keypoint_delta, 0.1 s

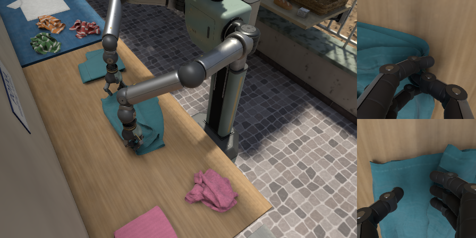R -369 1003 1035, -8 99 -6, 83 10 55, 38, tips 0 -28 144, 23 28 146, 0 27 146, -23 28 146. L -222 1022 683, 0 100 0, -84 0 -55, 0, tips 0 1 140, 23 14 139, 0 -15 148, -23 10 141. Base. Camera 1898, -1 77 64, 100 1 0

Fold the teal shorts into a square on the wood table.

R507498509525506517493498496t500509498i500495499m500495499r500495499 L500500500t500481486i500500500m500523490r500503497 B500500500
